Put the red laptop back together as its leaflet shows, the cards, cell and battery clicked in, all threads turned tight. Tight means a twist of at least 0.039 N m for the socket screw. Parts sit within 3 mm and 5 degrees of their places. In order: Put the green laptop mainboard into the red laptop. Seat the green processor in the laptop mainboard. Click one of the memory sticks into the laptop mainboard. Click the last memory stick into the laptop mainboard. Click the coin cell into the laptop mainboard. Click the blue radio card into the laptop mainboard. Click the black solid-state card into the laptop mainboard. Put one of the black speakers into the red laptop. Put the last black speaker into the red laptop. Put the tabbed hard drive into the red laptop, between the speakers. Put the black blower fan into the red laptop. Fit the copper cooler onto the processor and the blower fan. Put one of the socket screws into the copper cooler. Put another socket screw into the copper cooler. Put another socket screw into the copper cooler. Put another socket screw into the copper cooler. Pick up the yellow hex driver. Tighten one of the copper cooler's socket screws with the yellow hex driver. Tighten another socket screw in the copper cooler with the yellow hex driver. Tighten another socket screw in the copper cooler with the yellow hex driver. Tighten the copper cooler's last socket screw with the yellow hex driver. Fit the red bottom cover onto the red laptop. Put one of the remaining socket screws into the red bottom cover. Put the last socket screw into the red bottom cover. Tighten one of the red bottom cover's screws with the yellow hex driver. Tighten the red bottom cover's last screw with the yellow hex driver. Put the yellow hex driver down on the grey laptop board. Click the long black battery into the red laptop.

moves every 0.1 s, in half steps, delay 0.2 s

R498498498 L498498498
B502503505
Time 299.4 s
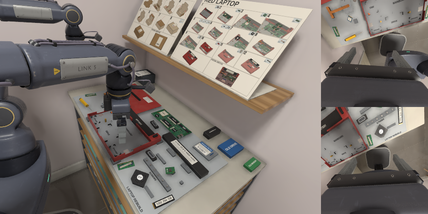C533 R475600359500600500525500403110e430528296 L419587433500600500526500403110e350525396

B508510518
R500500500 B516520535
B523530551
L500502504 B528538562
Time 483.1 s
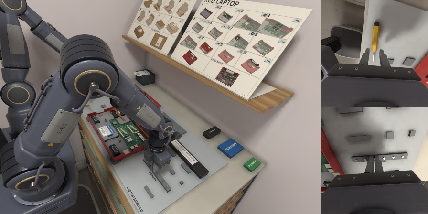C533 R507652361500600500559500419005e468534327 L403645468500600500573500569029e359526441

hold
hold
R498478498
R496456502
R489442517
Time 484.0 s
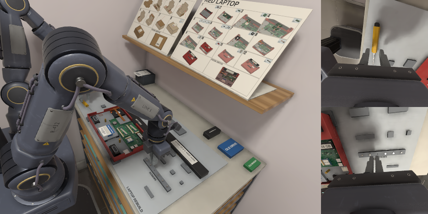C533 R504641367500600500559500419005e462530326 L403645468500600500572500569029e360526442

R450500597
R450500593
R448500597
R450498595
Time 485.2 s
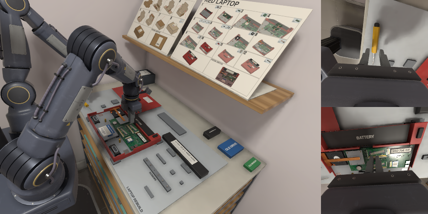C533 R473641426500600500558500419005e458539365 L403645468500600500572500569029e360526442

R465516567
R481522538
R491524513
L500498496
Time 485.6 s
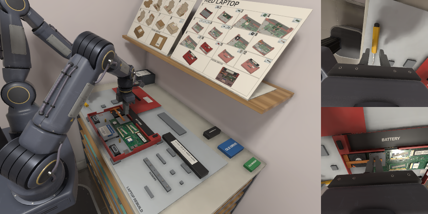C533 R465643442500600499559500419005e455545376 L403645468500600500572500569029e360526442

R500506496
hold
hold
hold
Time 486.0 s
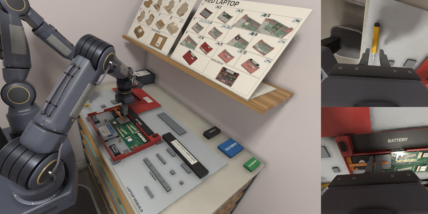C533 R464646443500600500559500419005e455545377 L403645468500600500572500569029e360526442

hold
R502498496
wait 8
R500500498500502500500
R500504496
R500506496
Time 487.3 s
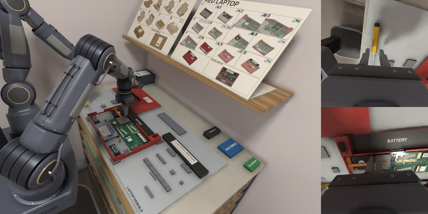C533 R465646442500600500559500419005e455545377 L403645468500600500572500569029e360526442

R500506496
R502504498
R502502498
hold
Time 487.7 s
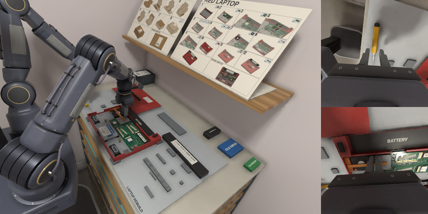C533 R465648442500600500558500418005e455546377 L403645468500600500572500569029e360526442

hold
R500500498
R500502498502500500510
hold
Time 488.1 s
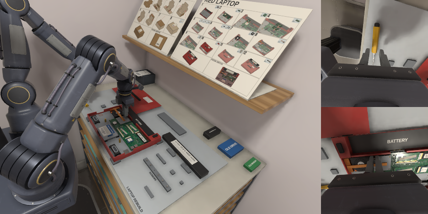C533 R465648442500600500558500418005e455546377 L403645468500600500572500569029e360526442

hold
hold
hold
hold
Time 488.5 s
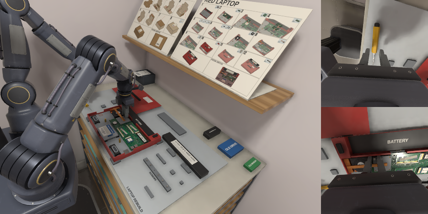C533 R465648442500600500558500418015e455546377 L403645468500600500572500569029e360526442

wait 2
R501478494
R505460484500500500503
R519460458
R534476431
R547488412
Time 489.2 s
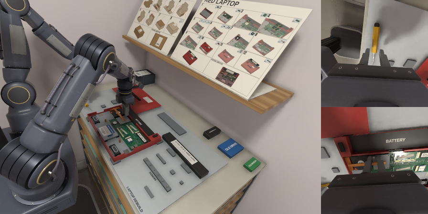C533 R466643440500600501558500418015e456542373 L403645468500600500572500569029e360526442

R548496404
R548498402
R548498404
R550500401
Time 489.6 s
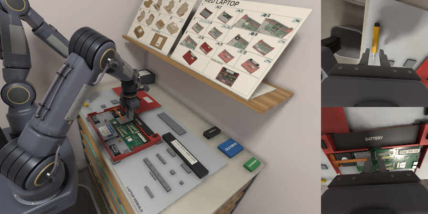C533 R475641423500600501558501418018e460536358 L403645468500600500572500569029e360526442

R552500399
R548498402
R548498404
R550500401
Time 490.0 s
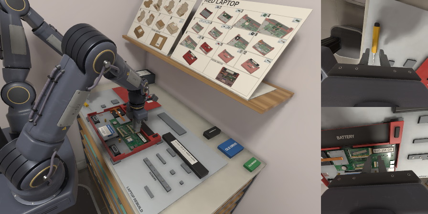C533 R486641403500600501558501418018e462533344 L403645468500600500572500569029e360526442

R548500404
R550498401
R548498404
R550500403
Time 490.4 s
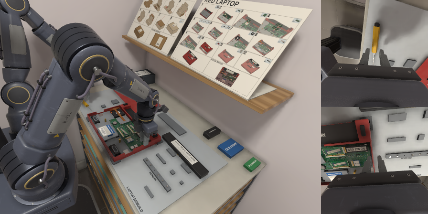C533 R497641383500600501558501418018e463531332 L403645468500600500572500569029e360526442

R548502404498500500500
R545510412
R536520427
R520536456
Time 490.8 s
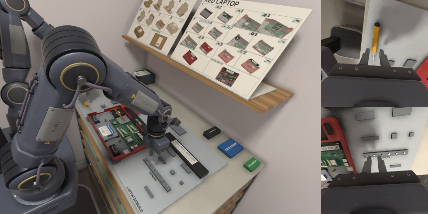C533 R507642363500600500558500418018e463531323 L403645467500600500572500569029e360526442

R507546483
R500540498
R498528500
R498514500
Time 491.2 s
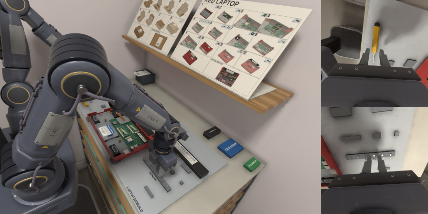C533 R511650355499600500558500419018e468534324 L403645467500600500572500569029e360526442

hold
hold
R498498498500500500482
hold
hold
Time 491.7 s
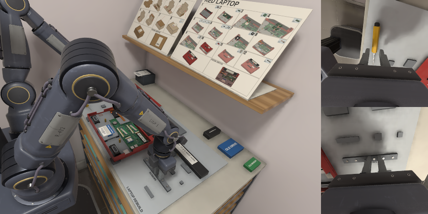C533 R511652355500600500558500418018e469535325 L403645467500600500572500569029e360526442

hold
hold
hold
hold
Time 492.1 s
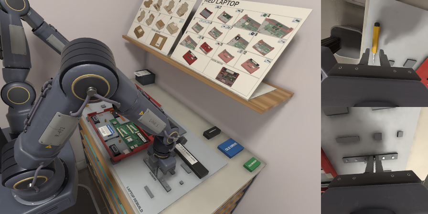C533 R511652355500600500558500418005e469535325 L403645467500600500572500569029e360526442

hold
R500476498
R498452502
R486440519
R469448541
R453468564
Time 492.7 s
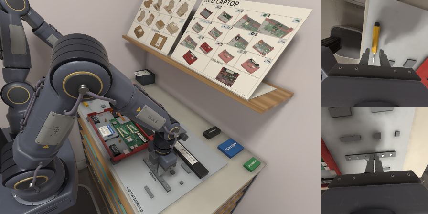C533 R510645357500600500558500418005e464532323 L403645467500600500572500569029e360526442

R443486581
R437498590
R435500592
R433500592
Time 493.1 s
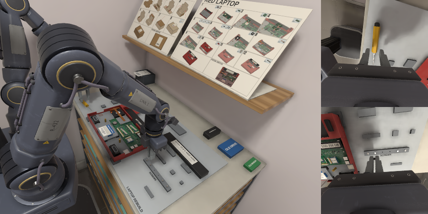C533 R499641373500600500558500418005e461530328 L403645467500600500572500569029e360526442

R433500590
R435498592
R433498592
R435498592
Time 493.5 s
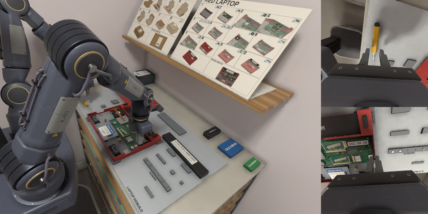C533 R485641392500600499558500418005e460531339 L403645467500600500572500569029e360526442

R433500592
R435500592e491514565
R435498592e489516565
R437498592
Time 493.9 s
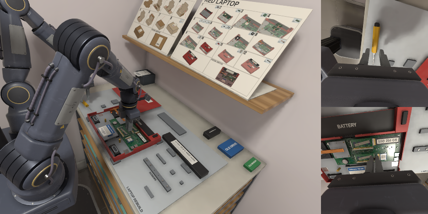C533 R472641411500600499558500418005e458533352 L403645468500600500572500569029e360526442

R435500590
R440506579
R451512566
R471522539
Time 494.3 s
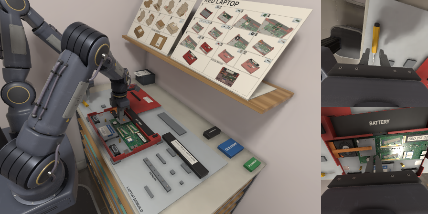C533 R459641430500600499558499418005e453537367 L403645468500600500572500569029e360526442

R487526515
R498518500
hold
hold
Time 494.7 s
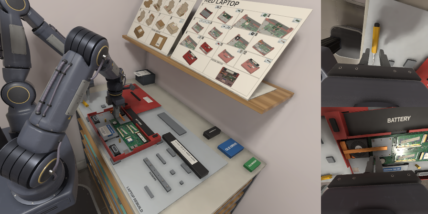C533 R455646435500600500558500418005e452540373 L403645468500600500572500569029e360526442

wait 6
R502502498502498500500
R502504498
R502506498
R500506498
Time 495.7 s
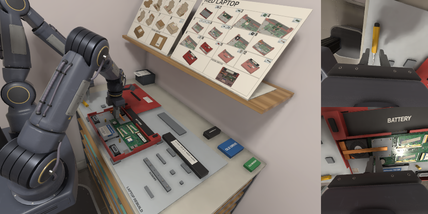C533 R455646435500600500559500419005e452540372 L403645468500600500572500569029e360526442

hold
R500502498
hold
R502500498
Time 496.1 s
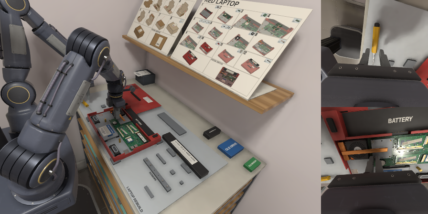C533 R455648435500600500559500419005e452541373 L403645468500600500572500569029e360526442

hold
hold
R498500498
R498502498500500500510
hold
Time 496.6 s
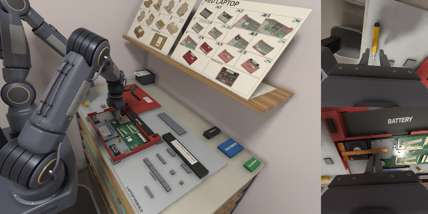C533 R455648435500600500559500419005e452541373 L403645468500600500572500569029e360526442

hold
hold
hold
hold
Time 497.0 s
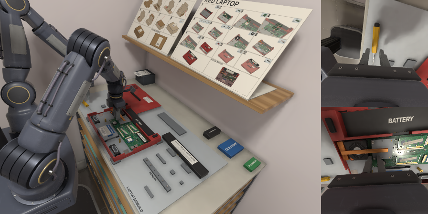C533 R455648435500600500559500419015e452541373 L403645468500600500572500569029e360526442

R503476492
R511458483
R527460458500500500503
R544478430
R559490411
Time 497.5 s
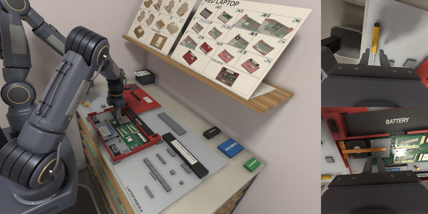C533 R457643433500600501559501419015e453538368 L403645468500600500572500569029e360526442

R564496406
R564500404
R562500404
R560498407
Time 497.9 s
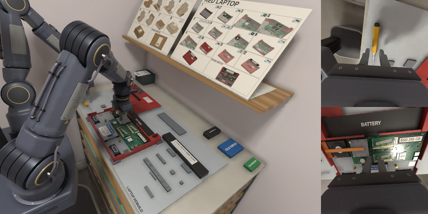C533 R469641416500600500559500419018e458533353 L403645468500600500572500569029e360526442

R562498406
R566500404
R566500404
R564498402
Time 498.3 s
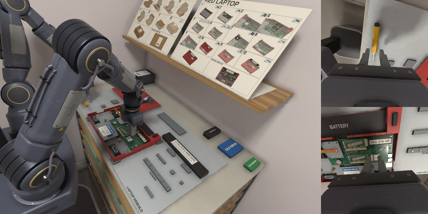C533 R482641397500600501559501419018e461531340 L403645468500600500572500569029e360526442

R562498404
R562498406
R562500406
R561500409
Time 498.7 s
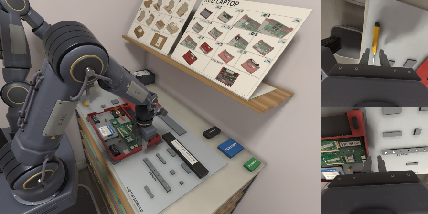C533 R496641377499600501559501419018e462530328 L403645467500600500572500569029e360526442

R562500406498502498500
R559506413
R550518424
R530536453
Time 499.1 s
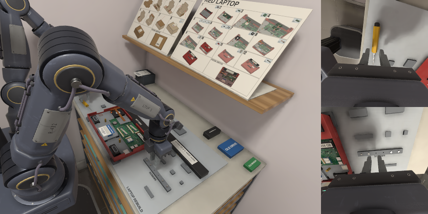C533 R509642358500600500558500419018e463531321 L403645467500600500572500569029e360526442

R511546483
R502542498
R498530500
R498516500
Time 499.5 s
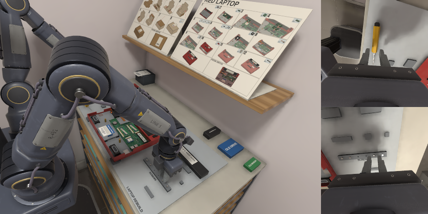C533 R515649350500600500558500419018e469535322 L403645467500600500572500569029e360526442

hold
hold
R498498498502500500482
hold
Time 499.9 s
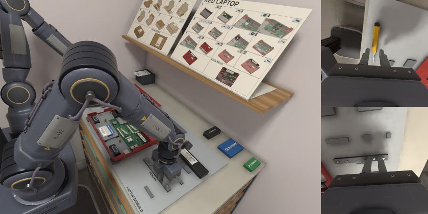C533 R515653350500600500558500419018e470536323 L403645467500600500572500569029e360526442

R498498500500500500500
hold
hold
hold
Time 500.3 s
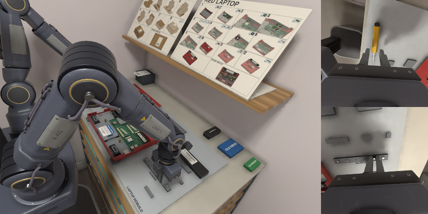C533 R515652350500600500558500419005e470536322 L403645467500600500572500569029e360526442

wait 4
R498500500
hold
hold
hold
R498476500
R496454502
R489442517
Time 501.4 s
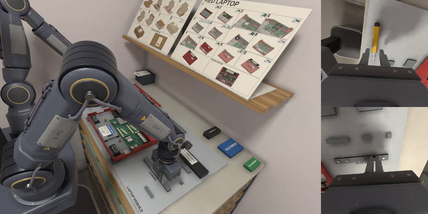C533 R515651350500600500558500419005e469535322 L403645467500600500572500569029e360526442

R479448538
R465464565
R455484584
R448498597
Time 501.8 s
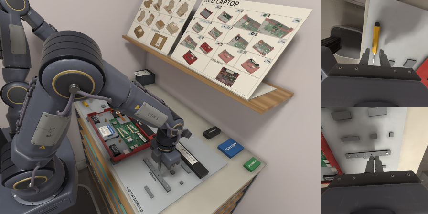C533 R511641357500600500558500419005e463531322 L403645467500600500572500569029e360526442

R450500597
R450500597
R450498595
R448498597
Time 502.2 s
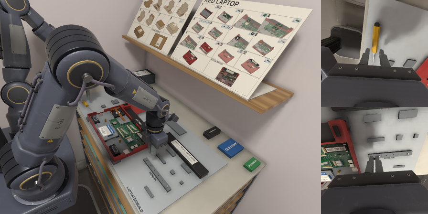C533 R501641377500600500558500419005e463531331 L403645468500600500572500569029e360526442

R450498595
R450500597
R450500595
R450498595
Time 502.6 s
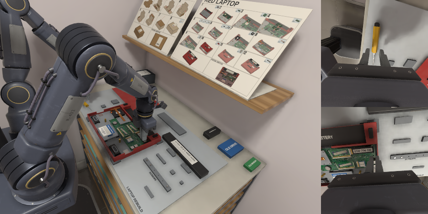C533 R490641398500600499558500419005e463533343 L403645468500600500572500569029e360526442

R450498595
R450498595e493522565
R450500595
R457508582
